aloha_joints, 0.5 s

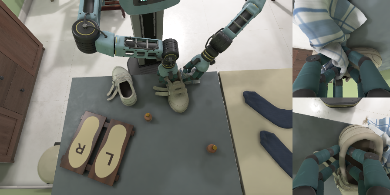R joints 90 20 -103 97 88 -77 -11, 430 -16 53, 0 0 -100, 3 100 0, 1, tips 18 -8 129, 19 9 130, -19 6 130, -19 -8 130. L joints 65 56 -82 114 -95 50 61, 447 84 51, 14 -56 -82, 99 16 6, 0, tips 20 4 132, 19 -10 133, -19 -1 129, -19 11 134. Torso joints 620. Base. Camera 818 -168 795, -39 4 -92, 23 97 -6
[1.131, 0.976, -1.438, 1.988, -1.660, 0.880, 1.062, 0.00, 0.020, 0.004, 0.132, 0.019, -0.010, 0.133, -0.019, -0.001, 0.129, -0.019, 0.011, 0.134, 1.567, 0.342, -1.789, 1.696, 1.540, -1.348, -0.188, 0.01, 0.018, -0.008, 0.129, 0.019, 0.009, 0.130, -0.019, 0.006, 0.130, -0.019, -0.008, 0.130, 0.620, 0.000, 0.000, 0.000]

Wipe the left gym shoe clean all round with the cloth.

[1.121, 0.946, -1.416, 1.944, -1.649, 0.895, 1.420, 0.00, 0.019, -0.019, 0.118, 0.019, 0.025, 0.110, -0.019, 0.024, 0.112, -0.019, -0.026, 0.110, 1.563, 0.342, -1.792, 1.696, 1.538, -1.345, -0.188, 0.00, 0.018, 0.012, 0.118, 0.019, -0.025, 0.106, -0.019, -0.030, 0.102, -0.019, 0.027, 0.105, 0.620, 0.000, 0.000, 0.000]
